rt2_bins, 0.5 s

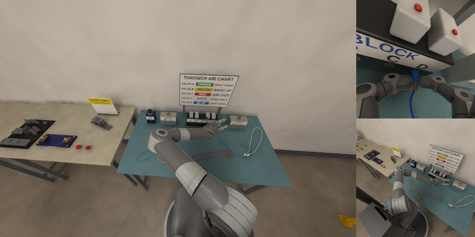R 721 -83 47, 74 -30 -60, 2 -88 47, 7, tips 0 -17 157, 30 126 156, 0 14 159, -30 126 156. Base. Head 6 49. Camera 15 165 915, 66 7 -75, 10 -99 0

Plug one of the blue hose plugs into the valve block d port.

0 121 128 127 128 128 128 255 128 128 128 128 128 128 128 128 128 128 128 128 128 128 128 128 128
